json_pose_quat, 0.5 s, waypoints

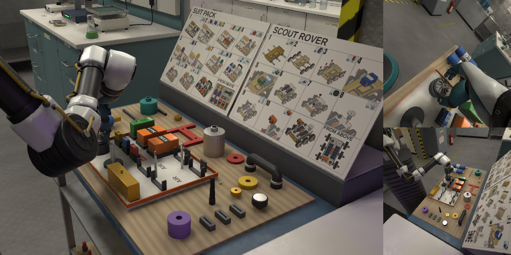R 423 -290 54, -3 -3 -100, 58 81 -5, 54, tips 15 12 124, 24 81 126, 6 81 125, -10 41 64, -22 40 58. Base. Camera -563 -661 535, 90 10 -42, 11 -99 0
{"arm": {"position": [0.423, -0.290, 0.054], "rotation": [0.010, -0.303, -0.953, 0.021], "gripper": 0.054, "thumb": [0.015, 0.012, 0.124], "index": [0.024, 0.081, 0.126], "middle": [0.006, 0.081, 0.125], "ring": [-0.010, 0.041, 0.064], "little": [-0.022, 0.040, 0.058]}, "base": [0.000, 0.000, 0.000]}

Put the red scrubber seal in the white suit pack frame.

{"arm": {"position": [0.423, -0.290, 0.077], "rotation": [0.014, -0.298, -0.954, 0.019], "thumb": [0.016, 0.012, 0.124], "index": [0.024, 0.082, 0.126], "middle": [0.006, 0.082, 0.125], "ring": [-0.010, 0.040, 0.066], "little": [-0.021, 0.039, 0.060]}}
